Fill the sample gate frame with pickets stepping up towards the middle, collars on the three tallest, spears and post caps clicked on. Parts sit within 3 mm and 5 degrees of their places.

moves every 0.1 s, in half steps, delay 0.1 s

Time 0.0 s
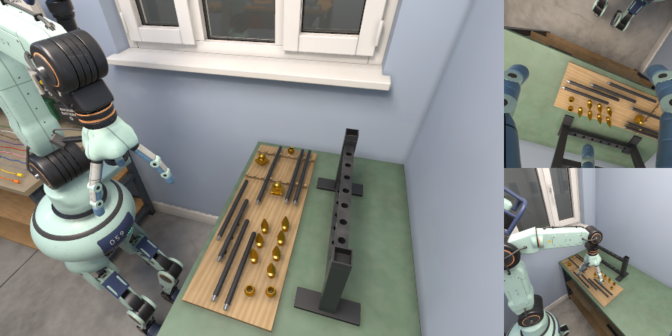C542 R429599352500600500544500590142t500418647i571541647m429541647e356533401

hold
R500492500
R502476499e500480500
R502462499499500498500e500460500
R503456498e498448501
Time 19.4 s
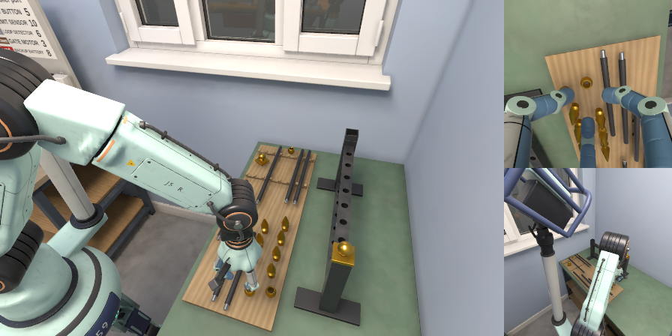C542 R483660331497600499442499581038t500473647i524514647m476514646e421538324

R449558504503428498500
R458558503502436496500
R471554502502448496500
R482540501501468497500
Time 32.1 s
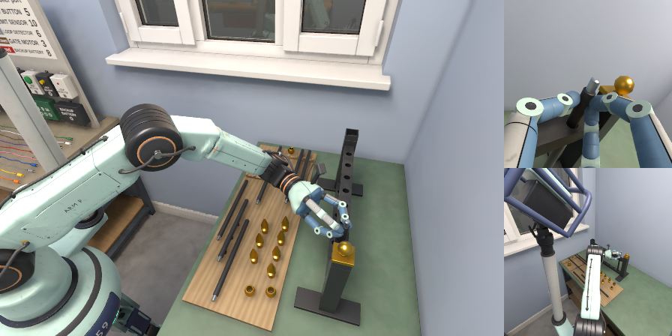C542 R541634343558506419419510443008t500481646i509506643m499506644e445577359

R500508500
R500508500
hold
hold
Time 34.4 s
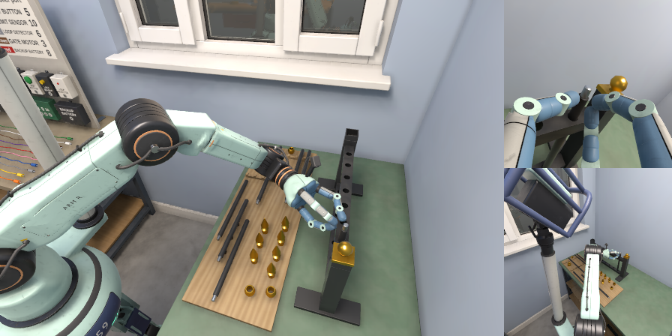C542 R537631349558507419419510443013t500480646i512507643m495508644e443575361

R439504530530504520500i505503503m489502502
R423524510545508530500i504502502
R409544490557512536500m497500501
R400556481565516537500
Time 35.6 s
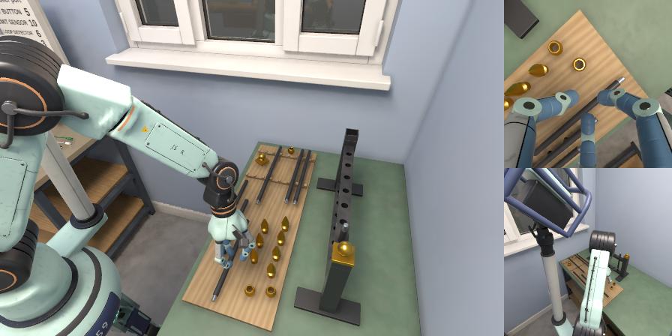C542 R476665345505598481400506504027t500479647i518511646m481511647e419538336

R442564483531546503500
R466548489518530504500
R485530495508514502500
R495514499
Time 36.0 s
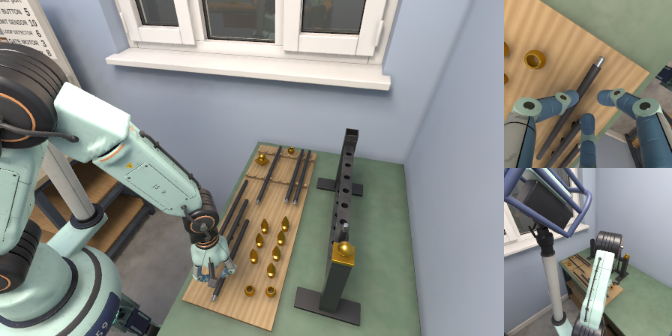C542 R465677342500600499405501532027t500479647i518511646m481511647e421539330

hold
hold
hold
R500512500t500499500i501501500m499501500
R500524500
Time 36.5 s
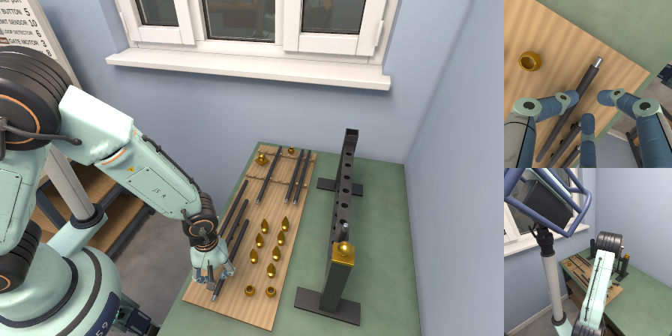C542 R464678342500600500405500533027t500479647i518511646m481511647e422539330

R500536500
R500542500t500499500i501500500
R500542500
R500538500
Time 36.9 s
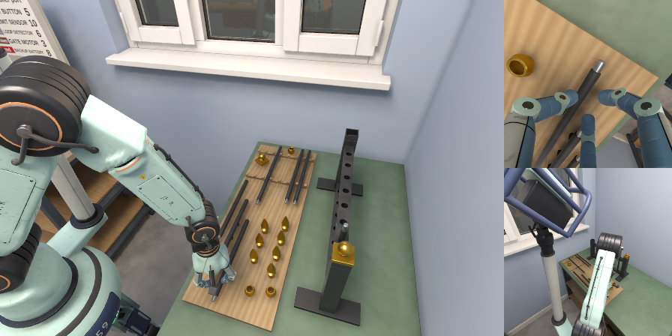C542 R464685342500600500405500533029t500478647i519512646m481511647e428544331

R500528500
R500518500
R500508500
hold
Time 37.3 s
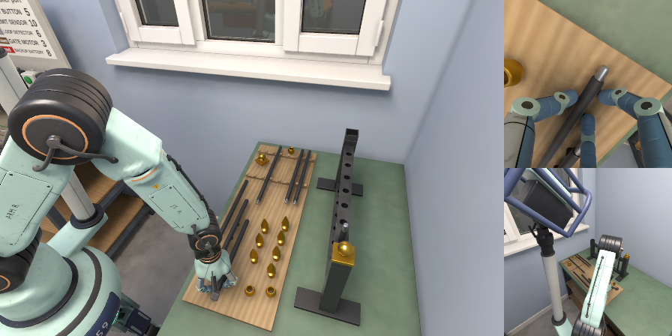C542 R464691342500600500405500533029t500477647i520511646m480511647e432548332

hold
Rt500506500i496498500m504497500
hold
Ri496498500m504497500
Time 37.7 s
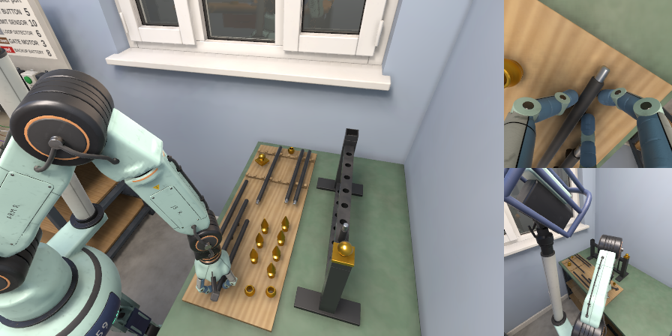C542 R464692342500600500405500533026t500479647i518511647m482510647e433548332

Rt500501500i496497500m501500500
Rt500500499i496497500
Ri495497499
Ri495496499
Ri495496499
Ri498498500
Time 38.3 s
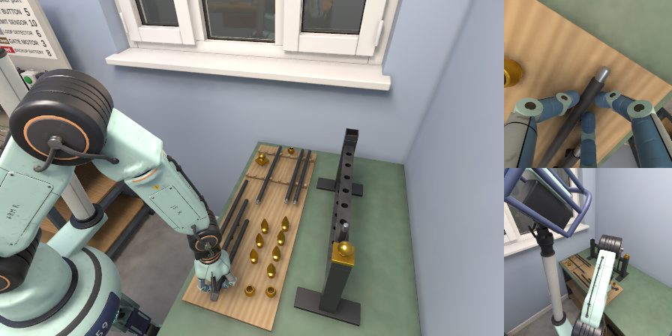C542 R464692342500600500405500533021t500479647i513509647m483510647e433548332

Rt500509496i491494495m510494495
Rt500517492i482488487m520488488
Rt500523488i475484481m526485483
Rm519487486
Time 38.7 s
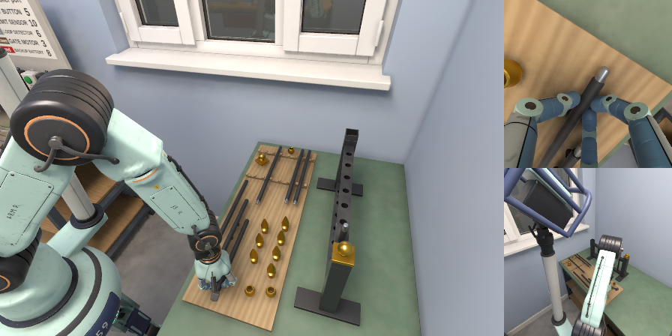C542 R464692342500600500405500533009t500481646i505507643m493507643e433548332

Ri483486486
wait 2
R498496501497500499500
R498488504493500499500
R497472506483498498500
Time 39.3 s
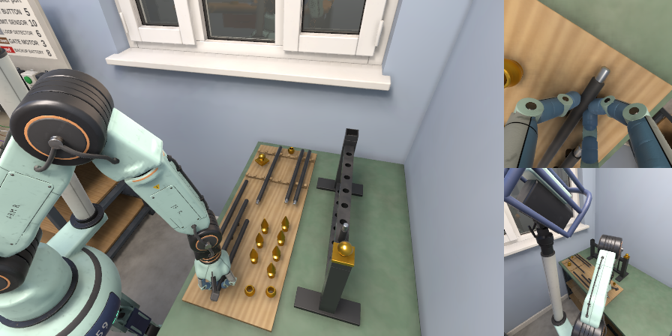C542 R464691342500600499405501533008t500482646i504506643m493507642e432548332

R498458508474496494500
R501442513465494490500
R508430518455492486500
R518420527447488484500
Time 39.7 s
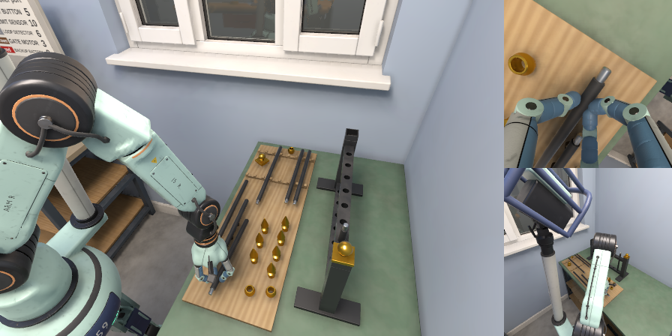C542 R464683343505598481405510529008t500482646i504507643m493507642e426543338

R524416535444482483500
R526416542445478485500
R529422548447476488500
R532426553447472491500
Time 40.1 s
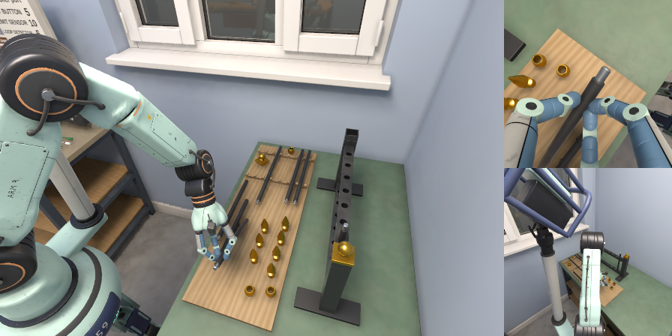C542 R469664350521582447405530509008t500482646i504507643m493507642e418541350

R538432559449468495500
R544440565451466498500
R547448570451464503500
R550454573454462508500
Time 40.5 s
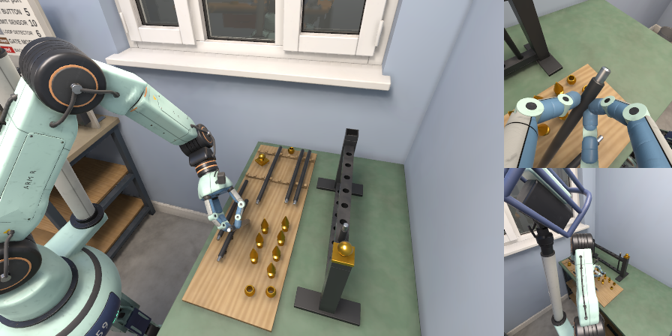C542 R478648362539557427408532476008t500482646i504507643m494507642e417546363

R554458575456460511500
R559456572461462513500
R563450566466466513500
R567436545474474508500
